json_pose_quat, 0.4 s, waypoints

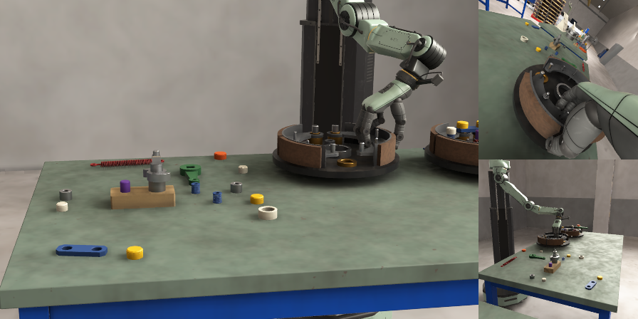R 507 480 886, 1 2 -100, 69 -73 -1, 48, tips 18 20 149, 31 89 150, 8 86 150, -13 52 67. Base. Camera 2259 1298 1349, -78 -57 -26, -59 81 0
{"arm": {"position": [0.507, 0.480, 0.886], "rotation": [0.008, -0.929, -0.371, -0.009], "gripper": 0.048, "thumb": [0.018, 0.020, 0.149], "index": [0.031, 0.089, 0.150], "middle": [0.008, 0.086, 0.150], "ring": [-0.013, 0.052, 0.067]}, "base": [0.000, 0.000, 0.000]}

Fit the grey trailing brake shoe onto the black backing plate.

{"arm": {"position": [0.507, 0.480, 0.923], "gripper": 0.070, "thumb": [0.019, 0.010, 0.149], "index": [0.031, 0.100, 0.150], "middle": [0.008, 0.102, 0.149], "ring": [-0.013, 0.049, 0.075]}}
